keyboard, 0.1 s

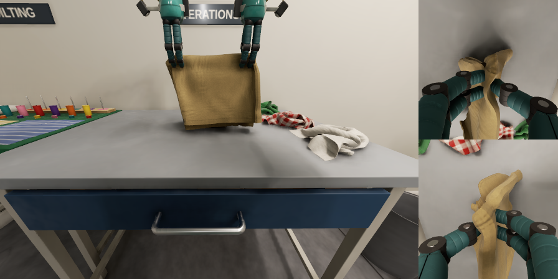R 107 -50 473, 0 97 22, 0 22 -97, 4, tips 0 -10 143, 12 11 145, -12 11 145. L -93 -52 473, 0 98 22, 0 -22 98, 3, tips 0 10 143, 12 -10 145, -12 -10 145. Base. Head 0 23. Camera 923, 0 39 92, 100 0 0

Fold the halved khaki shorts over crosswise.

R> f1 x4 L> x3
